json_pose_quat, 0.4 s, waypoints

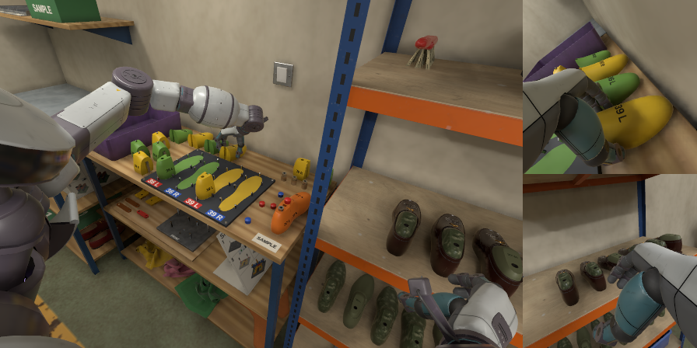R 689 -281 1082, 39 58 -72, 90 -38 19, 79, tips 21 8 153, 30 108 155, 6 108 154. L 762 655 885, -5 11 -99, 40 -91 -12, 66, tips 22 -16 153, 30 -102 155, 6 -103 154. Base. Camera 268 -335 1514, 47 68 -57, 84 -54 4
{"right": {"position": [0.689, -0.281, 1.082], "rotation": [0.128, -0.751, -0.542, -0.355], "gripper": 0.079, "thumb": [0.021, 0.008, 0.153], "index": [0.030, 0.108, 0.155], "middle": [0.006, 0.108, 0.154]}, "left": {"position": [0.762, 0.655, 0.885], "rotation": [0.058, -0.977, -0.207, 0.012], "gripper": 0.066, "thumb": [0.022, -0.016, 0.153], "index": [0.030, -0.102, 0.155], "middle": [0.006, -0.103, 0.154]}, "base": [0.000, 0.000, 0.000]}

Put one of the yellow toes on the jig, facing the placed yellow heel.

{"right": {"gripper": 0.080, "thumb": [0.022, 0.008, 0.153]}, "left": {"position": [0.762, 0.655, 0.888], "rotation": [0.057, -0.977, -0.207, 0.012], "gripper": 0.051, "thumb": [0.027, -0.071, 0.136], "index": [0.029, -0.062, 0.146], "middle": [0.007, -0.081, 0.149]}}
